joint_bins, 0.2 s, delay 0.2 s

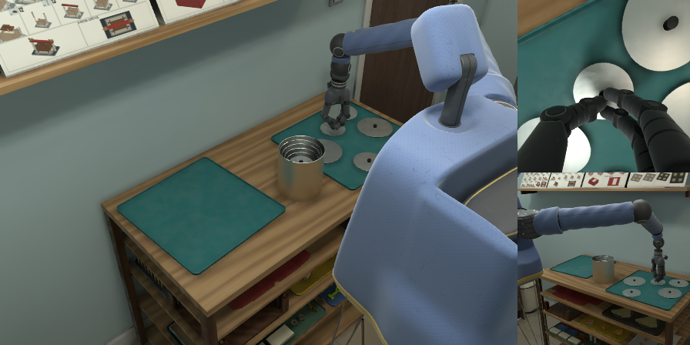R joints 99 47 -123 77 -64 12 -128, 857 -509 882, 0 1 -100, -36 -93 -1, 0, tips 0 -7 176, 15 9 178, -15 5 177. Torso joints 767. Base. Camera -423 816 2081, 63 -46 -63, -59 -81 -1

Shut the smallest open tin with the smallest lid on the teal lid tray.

137 132 132 147 119 124 140 0 128 128 128 128 128 128 128 128 128 128 128 128 128
